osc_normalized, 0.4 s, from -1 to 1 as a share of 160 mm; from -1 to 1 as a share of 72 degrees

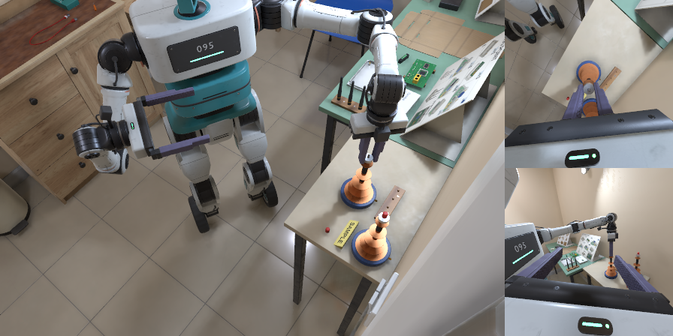R 368 -91 396, 3 100 -7, 97 -5 -24, 128. L 536 319 202, 0 1 -100, 26 97 1, 25. Base. Camera 1034 -142 1074, -56 14 -82, 36 93 -8

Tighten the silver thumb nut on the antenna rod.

[0.000, 0.000, 0.000, 0.000, 0.000, 0.000, -1.00, 0.000, 0.000, 0.000, 0.000, 0.000, 0.000, 0.43, 0.000, 0.000, 0.000]
